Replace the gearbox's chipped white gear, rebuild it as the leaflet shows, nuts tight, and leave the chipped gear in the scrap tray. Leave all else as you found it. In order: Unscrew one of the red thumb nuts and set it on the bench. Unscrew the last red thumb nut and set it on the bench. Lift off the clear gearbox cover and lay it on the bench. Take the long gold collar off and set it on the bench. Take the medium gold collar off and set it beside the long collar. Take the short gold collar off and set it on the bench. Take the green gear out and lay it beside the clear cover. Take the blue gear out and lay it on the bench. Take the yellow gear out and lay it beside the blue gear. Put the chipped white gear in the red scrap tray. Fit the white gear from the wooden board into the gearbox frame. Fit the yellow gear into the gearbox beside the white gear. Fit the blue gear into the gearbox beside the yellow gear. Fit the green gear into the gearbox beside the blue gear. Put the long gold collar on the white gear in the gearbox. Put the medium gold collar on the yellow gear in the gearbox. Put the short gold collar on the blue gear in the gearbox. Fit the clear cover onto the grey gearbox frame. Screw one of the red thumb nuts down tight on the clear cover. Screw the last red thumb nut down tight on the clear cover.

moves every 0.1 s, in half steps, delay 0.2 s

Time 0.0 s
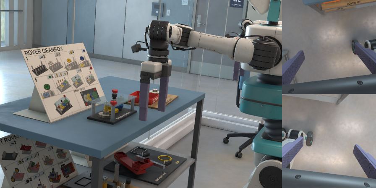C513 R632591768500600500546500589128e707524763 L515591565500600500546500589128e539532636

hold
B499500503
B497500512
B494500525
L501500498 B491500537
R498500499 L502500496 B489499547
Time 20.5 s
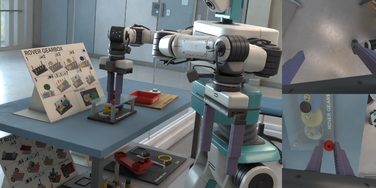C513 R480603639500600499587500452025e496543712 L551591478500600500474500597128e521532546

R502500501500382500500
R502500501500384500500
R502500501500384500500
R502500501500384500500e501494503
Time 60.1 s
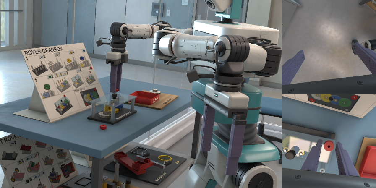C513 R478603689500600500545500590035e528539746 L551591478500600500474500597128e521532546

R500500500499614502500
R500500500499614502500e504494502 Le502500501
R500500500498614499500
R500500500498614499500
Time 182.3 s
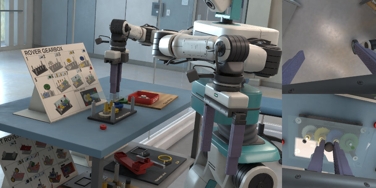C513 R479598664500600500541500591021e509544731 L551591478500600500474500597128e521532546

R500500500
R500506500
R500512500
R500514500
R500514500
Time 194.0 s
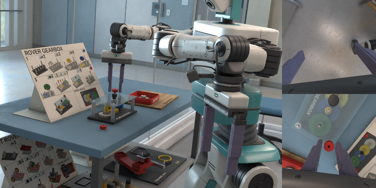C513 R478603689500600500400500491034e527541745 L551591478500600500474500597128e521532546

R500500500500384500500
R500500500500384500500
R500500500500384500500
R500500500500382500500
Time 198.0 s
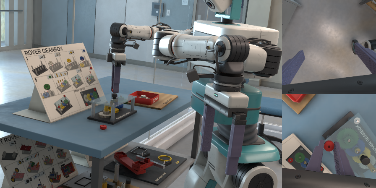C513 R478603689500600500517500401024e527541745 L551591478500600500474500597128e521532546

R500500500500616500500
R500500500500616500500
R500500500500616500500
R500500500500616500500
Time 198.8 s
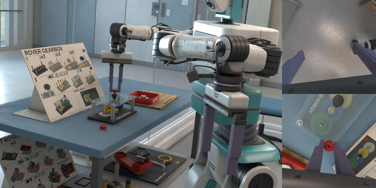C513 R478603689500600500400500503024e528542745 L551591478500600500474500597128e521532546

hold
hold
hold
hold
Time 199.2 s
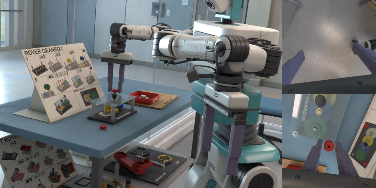C513 R478603689500600500404500528034e528541745 L551591478500600500474500597128e521532546

R500500500500450500500
R500500500500402500500
R500500500500386500500
R500500500500384500500
R500500500500384500500
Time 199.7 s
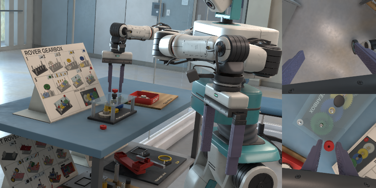C513 R478603689500600500402500480034e528542745 L551591478500600500474500597128e521532546

R500500500499384502500
R500500500499382502500
R500500500500382500500
R500500500500384500500e496496498
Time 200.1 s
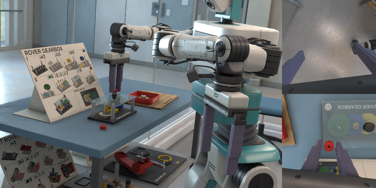C513 R478603689500600500454500411034e528542746 L551591478500600500474500597128e521532546

R500500500500384500500
R500500500500384500500
R500502500500384500500
R500500500500384500500
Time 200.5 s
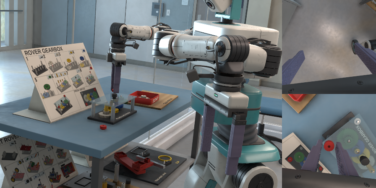C513 R478603689500600500541500409034e528542746 L551591478500600500474500597128e521532546

R500500500500384500500
R500500500500384500500
R500500500500384500500e501494503
R500500500500384500500
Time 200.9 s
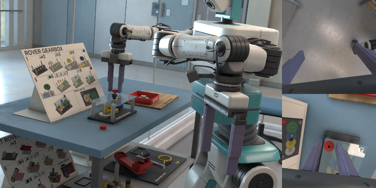C513 R478603689500600500597500474034e528542745 L551591478500600500474500597128e521532546

R500500500500384500500
R500500500500384500500
R500500500500384500500
R500500500500384500500
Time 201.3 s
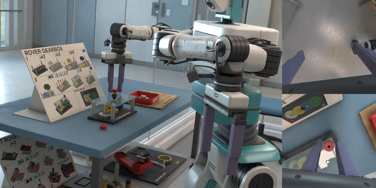C513 R478603689500600500581500559034e528542745 L551591478500600500474500597128e521532546

R500500500500382500500
R500500500500384500500
R500500500500390500466
R500500500500416500500
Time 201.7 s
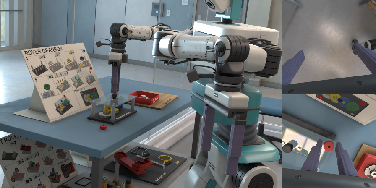C513 R478603689500600500504500600034e528542746 L551591478500600500474500597128e521532546

R500500500502454501500
R500500500502524501500e497492501
R500500500500586500500
R500500500500612500500
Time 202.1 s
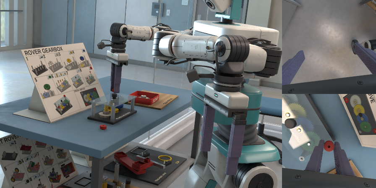C513 R478603689500600500458500591025e528542745 L551591478500600500474500597128e521532546

R500500500500616500500
R500500500500616500500
R500500500500616500500
R500500500500618500500
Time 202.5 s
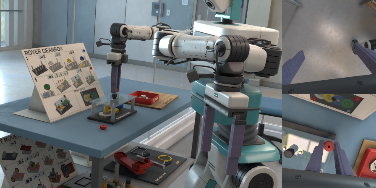C513 R478603689500600500539500592025e528541746 L551591478500600500474500597128e521532546

R500500500500618500500
R500500500500616500500
R500500500500616500500
R500500500500616500500
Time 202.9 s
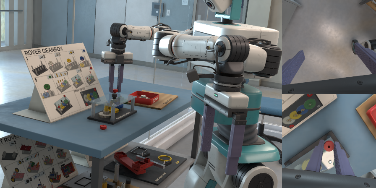C513 R478604689500600500596500527025e528542745 L551591478500600500474500597128e521532546

R500500500500616500500e501494503
R500500500500616500500
R500500500500616500500
R500500500500616500500
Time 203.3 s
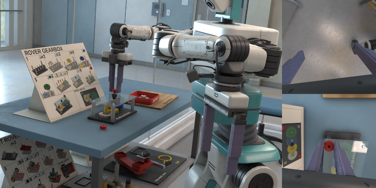C513 R478604689500600500581500442025e528542745 L551591478500600500474500597128e521532546

R500500500500618500500
R500500500500618500500
R500500500500616500500
R500500500500616500500
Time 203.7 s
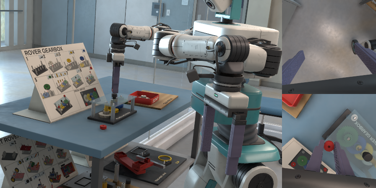C513 R478604689500600500505500400025e527542745 L551591478500600500474500597128e521532546

R500500500500616500500
R500500500500616500500e501494503
R500500500500616500500
R500500500500616500500
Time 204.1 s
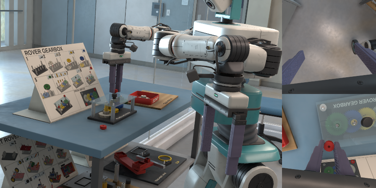C513 R478604689500600500426500433025e528542745 L551591478500600500474500597128e521532546

R500500500500612500510
R500500500500586500500
R500500500500546500500
R500500500500476500500
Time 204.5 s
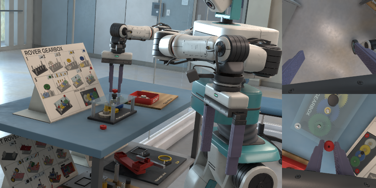C513 R478604689500600500401500511025e528542746 L551591478500600500474500597128e521532546

R500500500500414500500
R500500500500388500500
R500500500500382500500
R500500500500382500500
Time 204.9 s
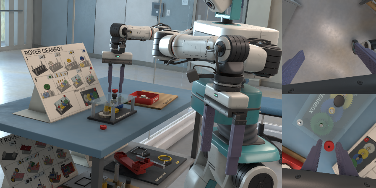C513 R478604689500600500402500480035e528542745 L551591478500600500474500597128e521532546

R500500500500384500500e501496503
R500500500499384502500
R500498500499384502500
R500500500500384500500
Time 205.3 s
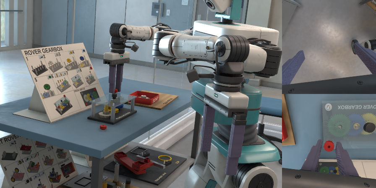C513 R478604689500600500454500411035e527542745 L551591478500600500474500597128e521532546

R500500500500384500500
R500500500500384500500
R500500500500384500500
R500500500500384500500e499492502
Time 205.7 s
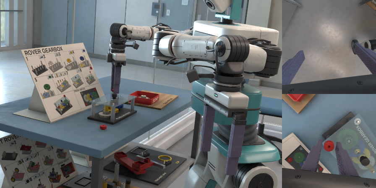C513 R478604689500600500540500408035e528542745 L551591478500600500474500597128e521532546

R500500500500384500500
R500500500500382500500
R500502500500382500500
R500500500500384500500
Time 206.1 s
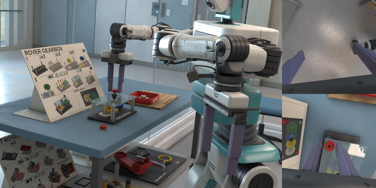C513 R478603689500600500597500474035e528541746 L551591478500600500474500597128e521532546

R500498500500384500500
R500500500500384500500
R500500500500384500500
R500500500500384500500
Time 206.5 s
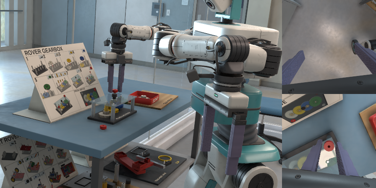C513 R478603689500600500581500559035e528542746 L551591478500600500474500597128e521532546

R500500500500384500500
R500500500500384500500
R500500500500390500465
R500500500502416501500
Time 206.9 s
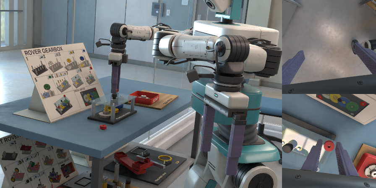C513 R478604689500600500505500600035e528542746 L551591478500600500474500597128e521532546

R500500500502446501500e497492501
R500500500500474500500
hold
hold
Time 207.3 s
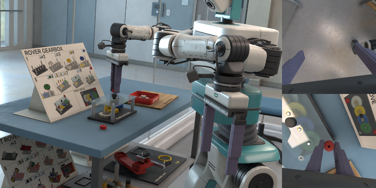C513 R478604689500600500451500587025e528541746 L551591478500600500474500597128e521532546

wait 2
R500500500500550500500
R500500500500600500500
R500500500500614500500
R500500500500616500500
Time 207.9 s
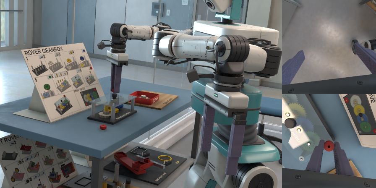C513 R478604689500600500464500593025e528541746 L551591478500600500474500597128e521532546

R500500500500616500500
R500500500500616500500
R500500500500616500500
R500500500500616500500
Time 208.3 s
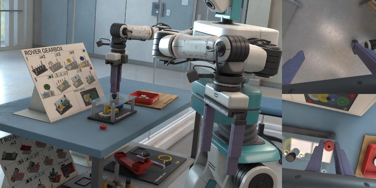C513 R478604689500600500550500587025e528542745 L551591478500600500474500597128e521532546

R500500500500616500500
R500500500499616502500
R500500500499616502500e500496500
R500500500500618500500
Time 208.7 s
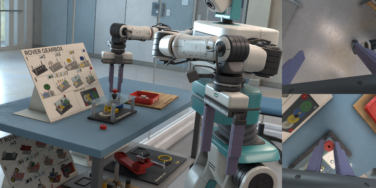C513 R478604689500600500599500516025e527542745 L551591478500600500474500597128e521532546

R500500500499618502500
R500500500499616502500
R500500500500616500500
R500500500500616500500
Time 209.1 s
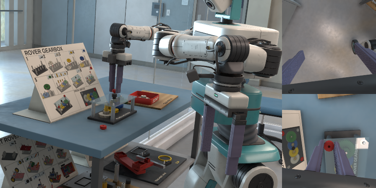C513 R478604689500600500574500433025e528542745 L551591478500600500474500597128e521532546

R500500500500616500500e501494503
R500500500500616500500
R500500500500616500500
R500500500500616500500
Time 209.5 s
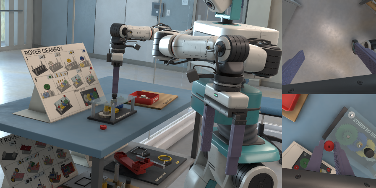C513 R478604689500600500495500400025e528542746 L551591478500600500474500597128e521532546

R500500500500618500500
R500500500500618500500
R500500500500616500500
R500500500500610500510
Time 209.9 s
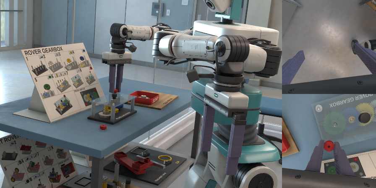C513 R478604689500600500419500442025e528542746 L551591478500600500474500597128e521532546

R500500500500584500500
R500500500500546500500
R500500500500480500500
R500500500500422500500e501494503
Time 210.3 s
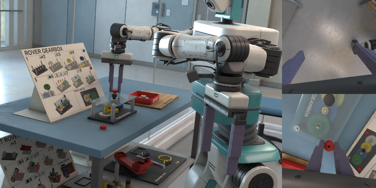C513 R478604689500600500401500516025e528542745 L551591478500600500474500597128e521532546

R500500500500396500500
R500500500500392500500
R500500500500392500500
R500500500500392500500
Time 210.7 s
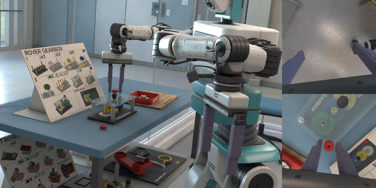C513 R478604689500600500404500474035e528542746 L551591478500600500474500597128e521532546

R500500500500392500500
R500500500500392500500
R500500500500394500500
R500500500500394500500
